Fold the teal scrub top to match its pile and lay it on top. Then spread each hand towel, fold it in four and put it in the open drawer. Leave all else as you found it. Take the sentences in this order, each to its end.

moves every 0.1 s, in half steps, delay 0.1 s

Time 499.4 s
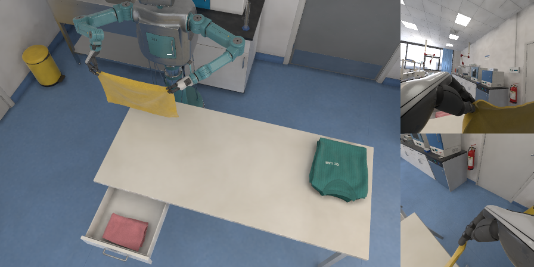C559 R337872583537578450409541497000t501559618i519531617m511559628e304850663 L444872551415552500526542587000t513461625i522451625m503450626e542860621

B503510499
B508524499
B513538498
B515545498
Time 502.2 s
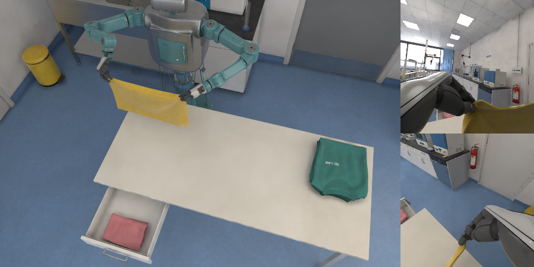C559 R356872570537578450409541498000t501559618i519531617m511559628e324850650 L462872537415552501527543586000t513461625i522451625m503450626e562860607

hold
hold
hold
hold
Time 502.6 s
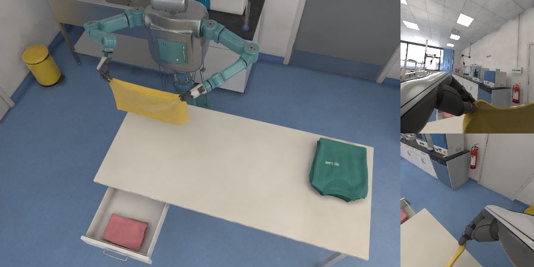C559 R356872570537578450409541498000t501559618i519531617m511559628e324850650 L462872537415552501527543586000t513461625i522451625m503450626e562860607

hold
hold
hold
hold
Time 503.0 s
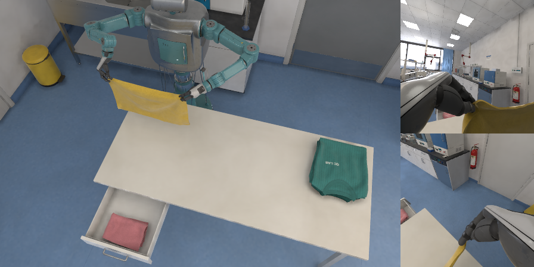C559 R356872570537578450409541498000t501559618i519531617m511559628e324850650 L462872537415552501527543586000t513461625i522451625m503450626e562860607

hold
hold
hold
hold
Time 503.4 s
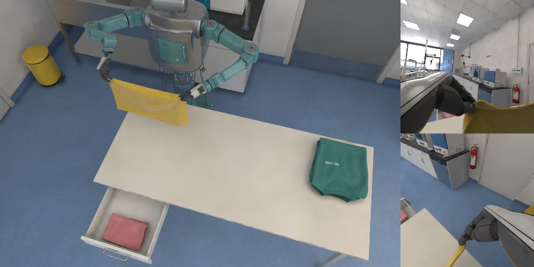C559 R356872570537578450409541498000t501559618i519531617m511559628e324850650 L462872537415552501527543586000t513461625i522451625m503450626e562860607

hold
hold
hold
hold
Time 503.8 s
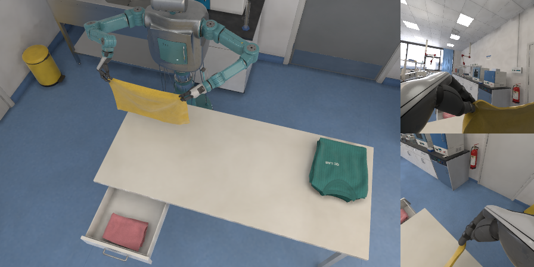C559 R356872570537578450409541498000t501559618i519531617m511559628e324850650 L462872537415552501527543586000t513461625i522451625m503450626e562860607

hold
hold
hold
hold
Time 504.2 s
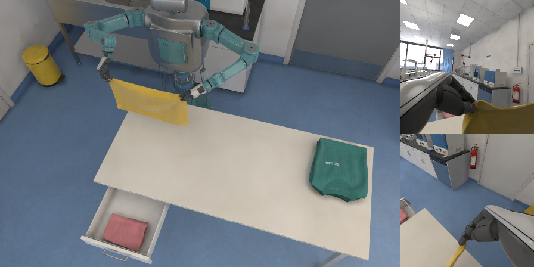C559 R356872570537578450409541498000t501559618i519531617m511559628e324850650 L462872537415552501527543586000t513461625i522451625m503450626e562860607

hold
hold
hold
hold
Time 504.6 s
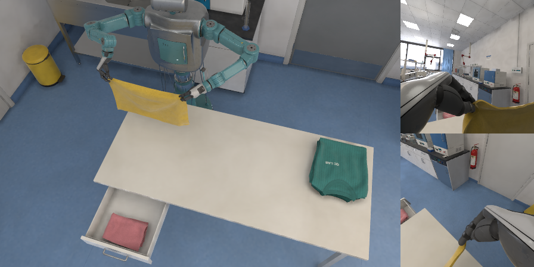C559 R356872570537578450409541498000t501559618i519531617m511559628e324850650 L462872537415552501527543586000t513461625i522451625m503450626e562860607

hold
hold
hold
R498502492 L499504494
R494506485 L497508486
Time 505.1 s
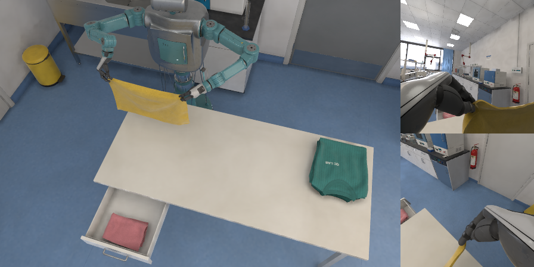C559 R356872570537578450409541498000t501559618i519531617m511559628e324850650 L462872537415552501527543586000t513461625i522451625m503450626e562860607

R493512479 L495512479
R492514475 L496514474500500502500
R491514469 L495516470
R490514465 L493518469
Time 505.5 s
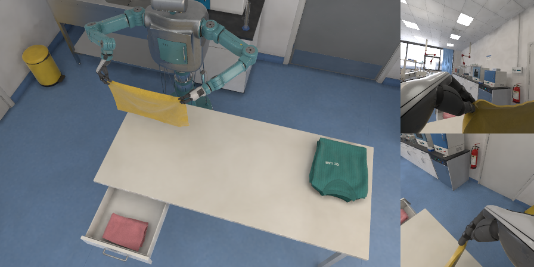C559 R354874565537578450409542498000t501559618i519531617m511559628e325851647 L461874532414552501527543586000t513461625i522451625m503450626e559864603

R490518463 L492518465
R489520461 L493520463500498502500
R489518460500498500500 L493522463
R489518460 L493522463500500502500
